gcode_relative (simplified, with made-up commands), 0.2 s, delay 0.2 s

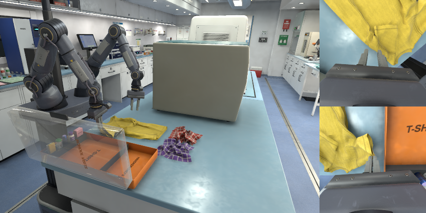R 384 -123 82, 0 11 -99, 0 -99 -11, 2. L 446 165 99, 0 -21 -98, -74 -66 14, 27. Base. Camera 1073 -947 579, -35 87 -34, 93 38 2

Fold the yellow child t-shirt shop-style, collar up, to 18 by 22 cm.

T1 G91 G1 X-0.1 Y-0.4 Z-0.2 A0.0 B0.0 C0.0 S2.1
T2 G91 G1 X13.6 Y-23.2 Z-23.6 A2.2 B0.3 C0.8 S24.4
